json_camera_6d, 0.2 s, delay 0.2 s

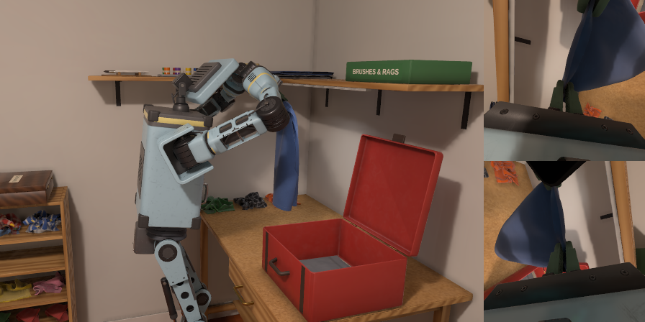R 179 -258 1796, 68 47 57, 59 -81 -4, 8. L 164 -280 1916, 81 55 20, -57 82 4, 7. Base. Camera 767, 2 -98 -21
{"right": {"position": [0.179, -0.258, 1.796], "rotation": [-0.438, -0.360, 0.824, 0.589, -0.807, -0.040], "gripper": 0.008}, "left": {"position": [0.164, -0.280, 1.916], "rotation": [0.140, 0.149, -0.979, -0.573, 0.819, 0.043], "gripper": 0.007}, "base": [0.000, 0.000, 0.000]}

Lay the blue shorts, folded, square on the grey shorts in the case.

{"right": {"position": [0.179, -0.258, 1.794], "rotation": [-0.438, -0.360, 0.824, 0.586, -0.809, -0.042], "gripper": 0.006}, "left": {"position": [0.164, -0.280, 1.915], "rotation": [0.142, 0.151, -0.978, -0.572, 0.819, 0.044], "gripper": 0.007}, "base": [0.004, -0.045, 0.008]}
